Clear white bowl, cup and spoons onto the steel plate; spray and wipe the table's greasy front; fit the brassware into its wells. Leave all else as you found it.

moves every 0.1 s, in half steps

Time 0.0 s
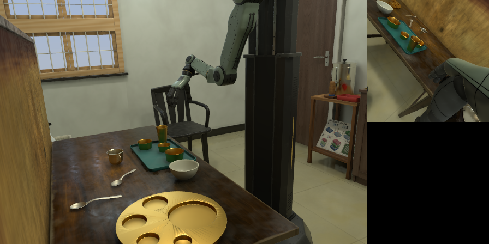C514 R496581661500600500428500430115t519487648i527625649m505626650r484626645e553539611

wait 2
Ri501500500m501500500r500488501
Ri502500500m502500500r500451492
Ri503500500m502500500r502430465
Rm502500500r503440438
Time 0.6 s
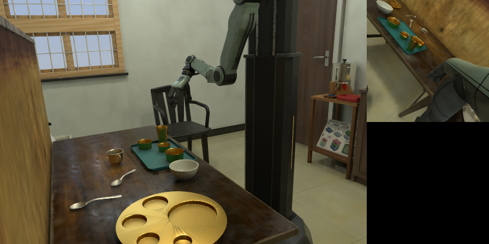C514 R496581661500600500428500430115t519487648i529625649m507626650r483576636e553539611

Rr504472445
hold
Rr500500491
Ri500499500
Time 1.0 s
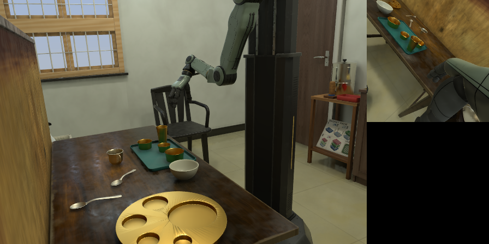C514 R496581661500600500428500430115t519487647i530625649m508626650r487548581e553539611

R493500493500502500500t500504501i500494501m500496500
R482502484502504502500t500507501i500491501m500493500
R467504472502508504500t500510501i500489500m500490500
R452506459503512506500t500510500i500489500m500489500
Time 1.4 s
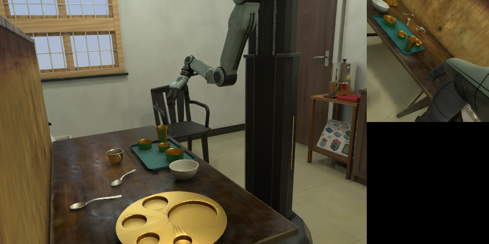C514 R492582658499600501426500433104t520494649i530615650m508619650r487548580e553540608

R439508445503516508500t500510500i500490500m500489500
R430510436503518510500t500510500i500490500m500489500
R427510430503518510500t500511500i500489500m500489500
R425510428503518510500t500511500i501489500m500489500
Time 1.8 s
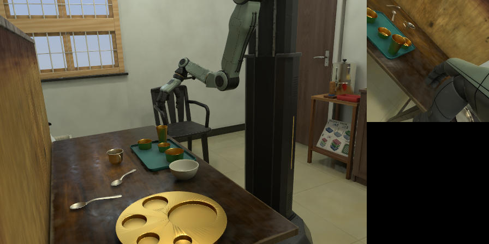C514 R477584644493600504418497443077t520507649i530601650m508605650r487548580e554544597

R427510426503520512500t500511500i501489500m500489500
R432510422501520512500t500510500i500489500m500489500
R436510419499518512500t500510500i500489500m500489500
R440510417497518510500t500509500i500489500m500489500
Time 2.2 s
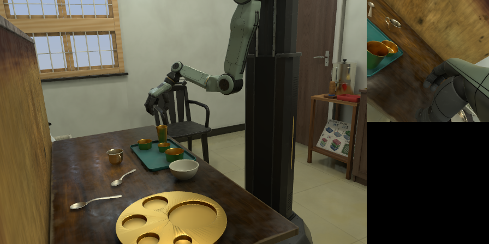C514 R461586628487599506411491456050t520520649i531587650m508591650r487548580e557547586

R445510414497518510500t500509500i500494500m500489500
R449510410497518510500t500510500i500494500m500495500
R453510409495518508500t500509500m500495500
R456508407493518507500t500503499i500496499m500497499r500500499
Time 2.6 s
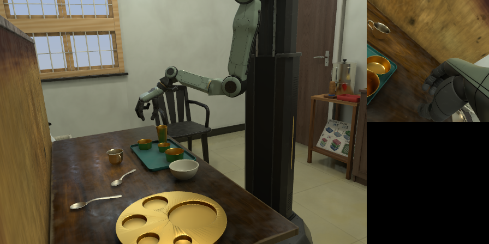C514 R449588608483598506406486469030t520531649i531579650m508581650r487548580e561548578

R460510405493516505500t501512497i499491498m500490498r500500497
R464510404491516505500t500502500i500499500m500498500r500500499
R468510402492518503500t500505500i500499500m500499500
R472510401492518501500t501511497i499497499m500496498r500501497
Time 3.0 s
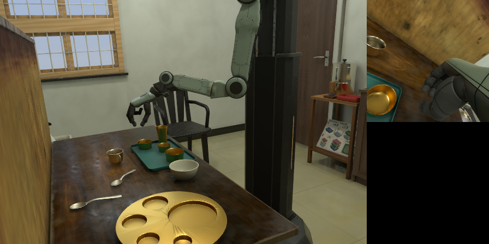C514 R441591587482598503403482483019t520537648i531575650m508576649r487548579e563549574

R477508399492516501500t499498501i500503501m500502501r500500501
R480508399494516499500i500504501m500503501
R484510400494516497500t499491502
R489510398492516497500
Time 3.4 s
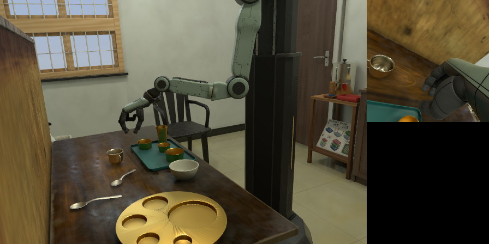C514 R436593564483599501401483497023t519536649i530578650m508578650r487548579e561549571

R495508397494516495500
R499508397495516493500
R503508398495516493500
R507508398497516494500
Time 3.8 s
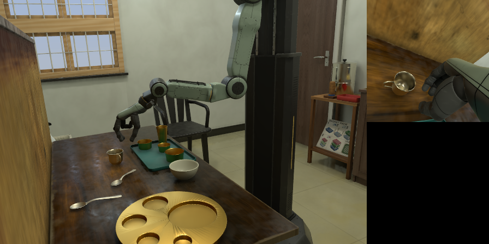C514 R436595541488599499401488510024t519535648i530578650m508578650r487548580e556548566

R511508399499514492500
R515508399499514492500
R515508399499516492500
R517508397499516490500
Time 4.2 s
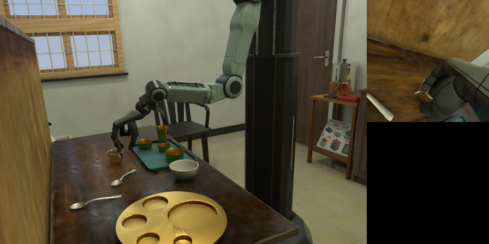C514 R439597518493600500403493522024t519535648i530578650m508578650r487548580e549545557

R518506405499514490500
R517506417501512492500
R513506437501510494500
R509502457498506496500
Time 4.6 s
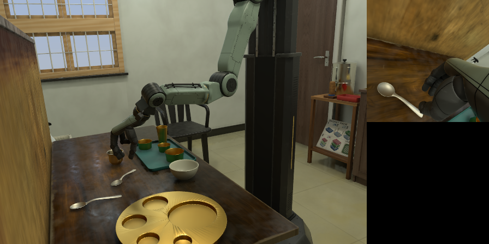C514 R443598500499600501405499532024t519535648i530578650m508578650r487548580e542541547

R505500476498504498500
hold
R500500498
hold
hold
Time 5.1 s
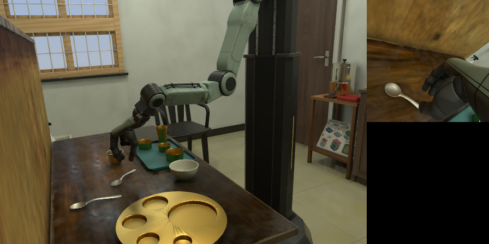C514 R444599497500600500406500534024t519535648i530578650m508578650r487548580e541540545

R498508498
R497522494
R495534489
R495544487
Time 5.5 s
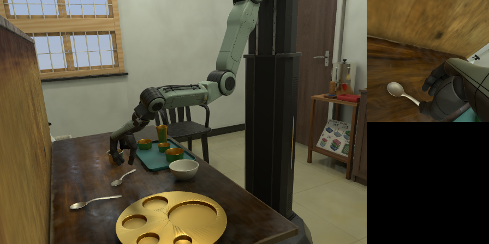C514 R443603495500600500406500534024t519535648i530578650m508578650r487548580e540539543

R497546490
R498538496
R498532500
R500528500
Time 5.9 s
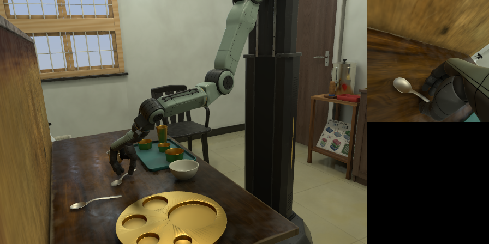C514 R443612494500600500406500534024t519535648i530578650m508578650r487548580e538538541

R502518500
R502508500
hold
hold
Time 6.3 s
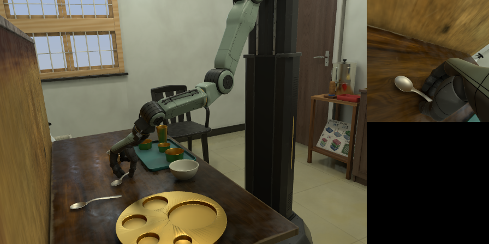C514 R443614494499600500406500534024t519535648i530578650m508578650r487548580e538538541

R500504500
R500502500i501499500
R500500500t501500501
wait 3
Rt500503500i499498500m500498500
Rt500506500i499495500m500495500
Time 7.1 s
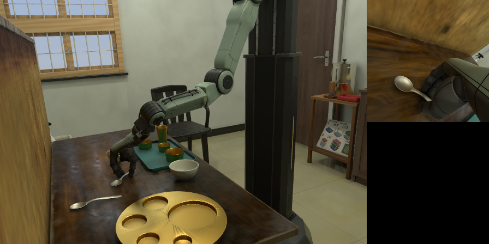C514 R443614494500600500406500534023t519535649i531577650m508578650r487548580e538538541

Rt500507500i500495500
Rt500507499i500494500m500495500
Rt500506499i500494500m500495500
Rm500495500
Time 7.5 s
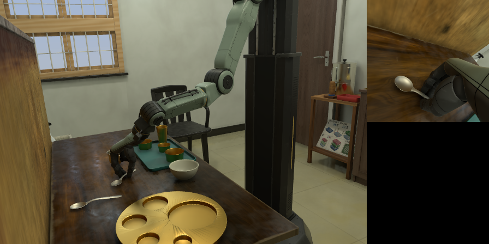C514 R443614494500600500406500534009t519542649i531570650m508571650r487548580e538538541

Ri500499499m500499499
Rt501506499i500498499m500499499r500500497
Rm500500499r500500496
Rm500498499
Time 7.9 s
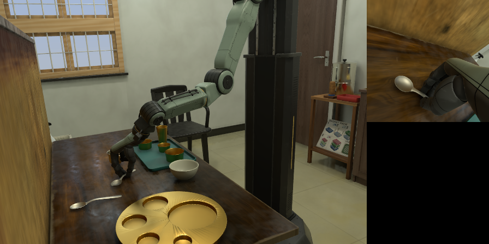C514 R443614494500600500406500534006t520544649i531568650m508570649r487548577e538538541

Ri499497499r500500496
hold
Rr500501497
hold
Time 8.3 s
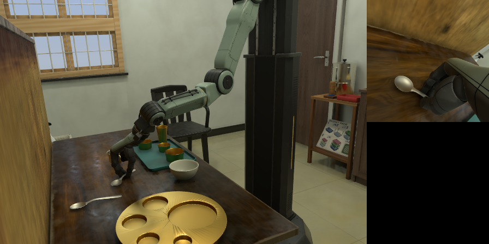C514 R443614494500600500406500534006t520544649i531568650m508570649r487549573e538538541

hold
R500490500t500505498r500501499
R500478500
R500466500
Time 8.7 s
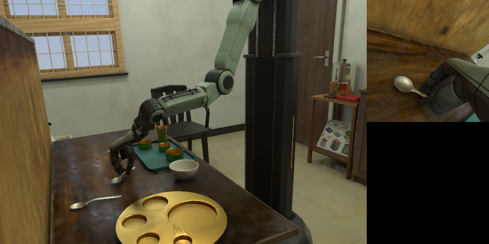C514 R443610494500600500406500534006t519544648i531568650m508570649r487550572e538538542

R502458500
R500440500
R498422500
R498408500
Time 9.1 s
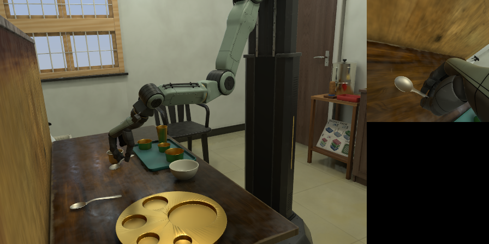C514 R443596494499600500406499534006t519544648i531568650m508570649r487550572e540539543

R500402500
R500410500
R498424500
R498444500
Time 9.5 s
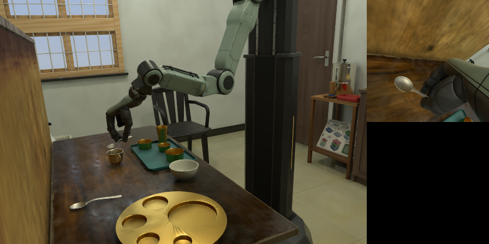C514 R443577494499600499406499534006t519544648i531568650m508570649r487550572e539538542

R500464500
R500484500
hold
hold
hold
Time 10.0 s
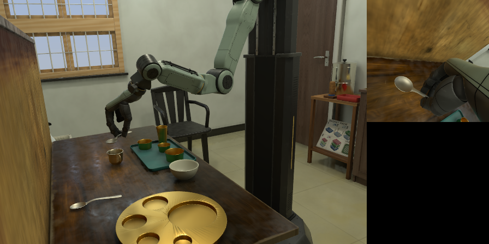C514 R443574494500600500406500534006t519544648i531568650m508570649r487550572e538538541

B500500503
B500500508
B500500515
B500500521
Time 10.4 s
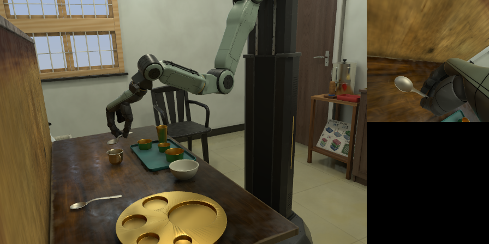C514 R445574491500600500405500531006t519544648i531568650m508570649r487550572e539538540

R502498498 B500500526
B500500531
R500500498 B500500537
B500500542
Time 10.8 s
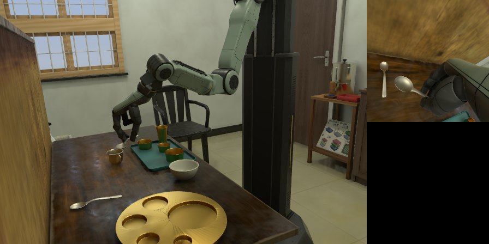C514 R455574477500600500403500522006t519544648i531568650m508570649r487550572e543538535

B500500546
B500500550
B500500554
R502500501 B500500557
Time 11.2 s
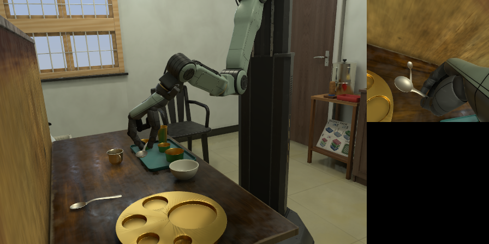C514 R473574458500600500400500507006t519544648i531568650m508570649r487550572e551538529

B500500560
B500500563
R501498498 B500500565
B500500566
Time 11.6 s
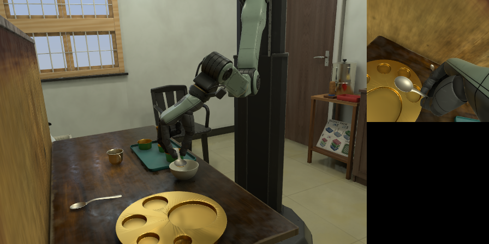C514 R500574438500600500401500488006t519544648i531568650m508570649r487550572e563538522

B500500567
B500500568
B500500568
B500500568
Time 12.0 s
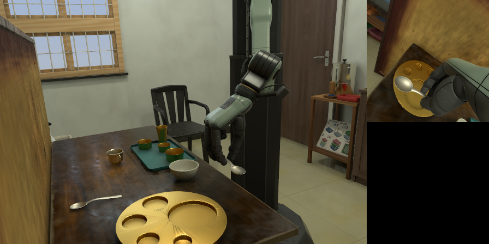C514 R533574422500600500406500467006t519544648i531568650m508570649r487550572e577538518

B500500567
B500500565
B500500562
B500500560
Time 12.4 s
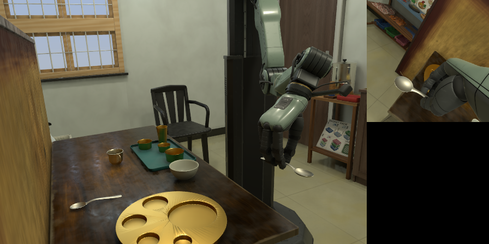C514 R567574414500600500414500449006t519544648i531568650m508570649r487550572e590538517

B500500557
B500500554
R498500501 B500500550
B500500546
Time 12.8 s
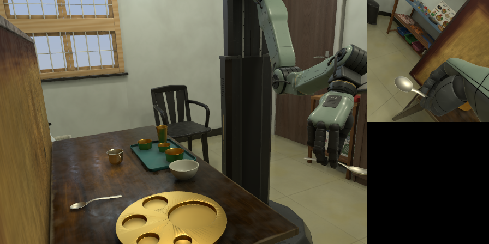C514 R596574413500600500424500435006t519544648i531568650m508570649r487550572e602538519

B500500541
B500500536
B500500531
B500500525
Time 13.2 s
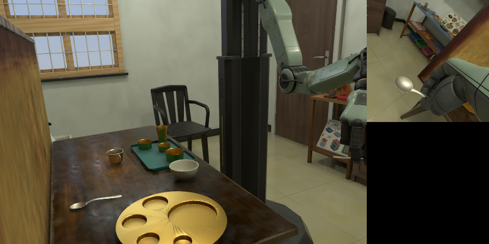C514 R615574415500600500432500427006t519544648i531568650m508570649r487550572e609538521

R498500501 B500500520
B500500514
R498500499 B500500508
hold
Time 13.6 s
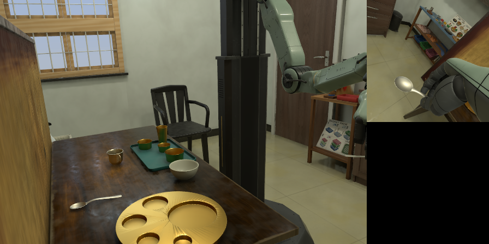C514 R623574417500600500436500424006t519544648i531568650m508570649r487550572e612538522

B497500500
B491500500
R499498502 B486500500
B481500500
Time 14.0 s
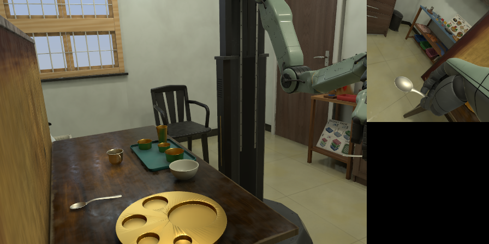C514 R622574419500600500436500423006t519544648i531568650m508570649r487550572e611538525

B476500499
B471500500
B466500500
B462500500
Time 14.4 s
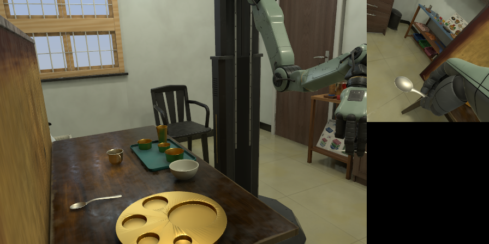C514 R617574431500600500436500423006t519544648i531568650m508570649r487550572e606538536

B458500500
B454500500
B451500500
B448500501
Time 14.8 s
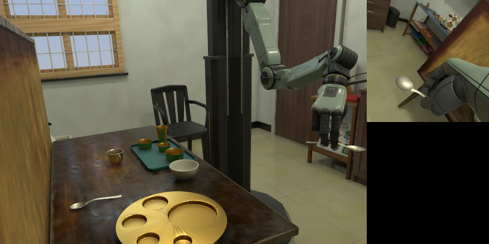C514 R608574450500600500436500423006t519544648i531568650m508570649r487550572e597538555

B444500501
B442500500
B440500500
B437500501
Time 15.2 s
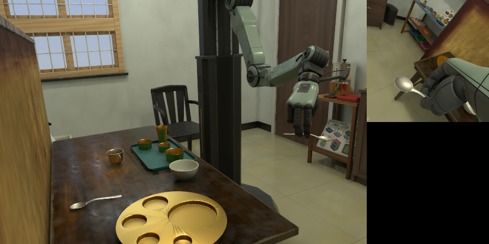C514 R598574473500600500436500423006t519544648i531568650m508570649r487550572e587538579

B436500501
B436500500
B436500500
B435500500
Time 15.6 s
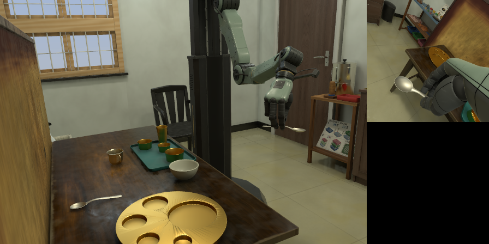C514 R587574500500600500436500423006t519544648i531568650m508570649r487550572e576538605

B435500501
B436500501
B438500500
B440500500
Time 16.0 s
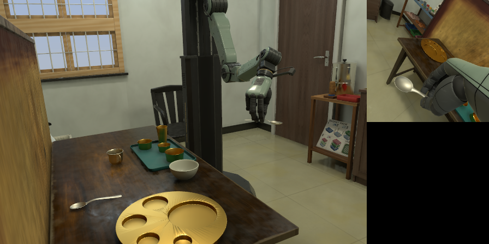C514 R575574526500600500436500423006t519544648i531568650m508570649r487550572e564538631

B441500500
B444500501
B447500501
B450500500
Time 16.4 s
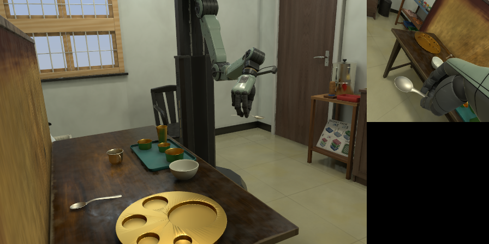C514 R565574549500600500436500423006t519544648i531568650m508570649r487550572e554538654

B453500500
B458500500
B462500500
B466500500
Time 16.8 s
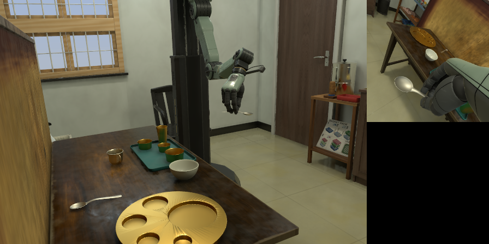C514 R558574567500600499436500423006t519544648i531568650m508570649r487550572e546538672

B470500501
B475500501
B480500500
B486500500
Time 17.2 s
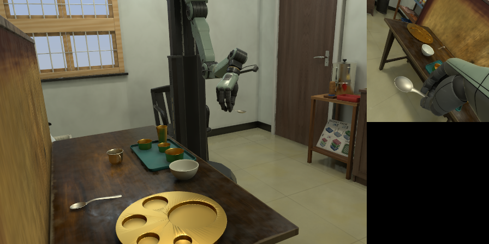C514 R553574577500600499436500423006t519544648i531568650m508570649r487550572e542538682

B491500500
hold
hold
hold
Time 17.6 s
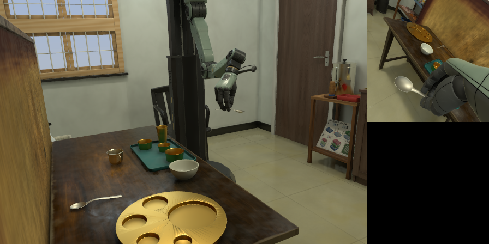C514 R552574579500600500436500423006t519544648i531568650m508570649r487550572e541538684

hold
hold
R486498510500502500500
R472498519500504500500
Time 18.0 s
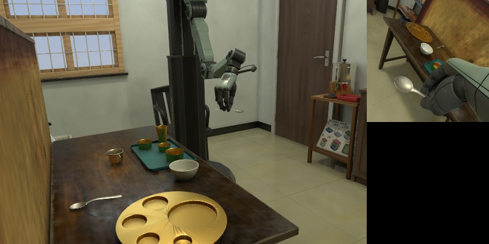C514 R551574580500600500436500423006t519544648i531568650m508570649r487550572e540538685

R452500532500506500500
R436500543500506500500
R422498552500508500500
R416498558500510500500
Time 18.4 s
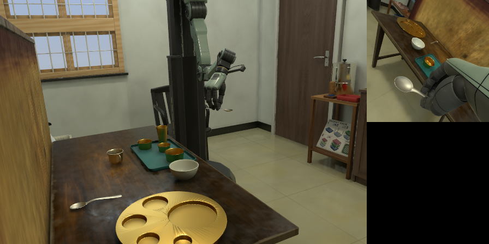C514 R538573589500600499432500427006t519544648i531568650m508570649r487550572e534543694

R412500559500510500500
R412500559502510501500
R412498559502510501500
R412498559500512502500
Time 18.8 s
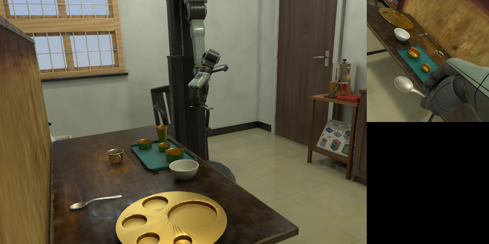C514 R518573602501600499427500432006t519544648i531568650m508570649r487550572e528547706

R412498559500512502500
R412498559502510501500
R411498557502510501500
R411500557500510502500
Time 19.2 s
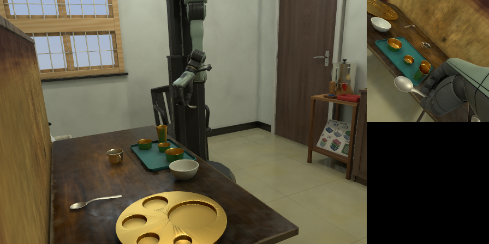C514 R498573615501600500421500438006t519544648i531568650m508570649r487550572e524549717

R412500559500512502500
R412498559500512502500
R412498559500510502500
R414498559500510502500
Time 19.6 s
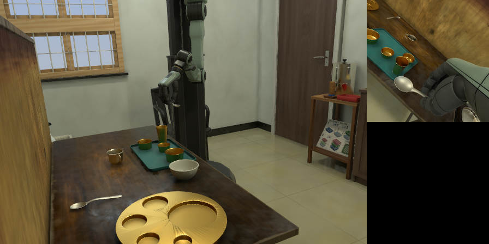C514 R478572629501600500417500445006t519544648i531568650m508570649r487550572e524549725

R411496557500512502500
R412498559500512502500
R412498559500510502500
R412498559500510502500
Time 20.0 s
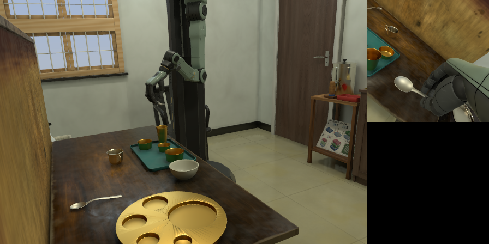C514 R458572642501600499412500452006t519544648i531568650m508570649r487550572e524549728

R411498557500510502500
R411498557500512502500
R411498557502512501500
R412498559502510501500
